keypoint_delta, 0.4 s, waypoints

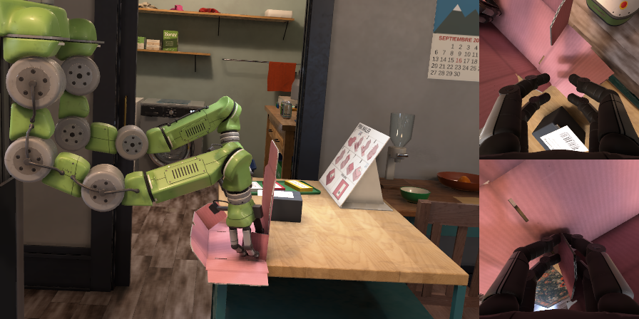R 59 495 1375, 23 96 18, 38 -26 89, 0, tips 18 -3 145, 18 9 148, -18 8 147, -18 -4 143. L 17 410 1673, 19 93 -33, -61 37 70, 28, tips 18 22 146, 18 -22 146, -18 -22 147, -18 23 147. Base. Camera 1364, 1 18 98, 100 -6 0

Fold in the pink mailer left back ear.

R502525504496502496496502496t501512494i500473486m500476488r500516493 L579521507500500497520496507t500500500i500500500m500500500r500500500 B501500500
